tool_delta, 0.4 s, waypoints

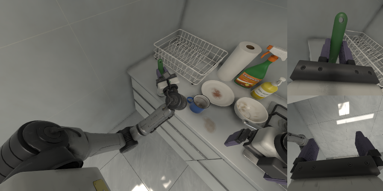R 286 336 18, 0 100 0, 67 0 -75, 94. L 89 406 392, -30 -5 95, 95 -16 29, 24. Camera 603, 0 85 53, 100 0 0

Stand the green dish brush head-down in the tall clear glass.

R500501500 L495500498500499501518
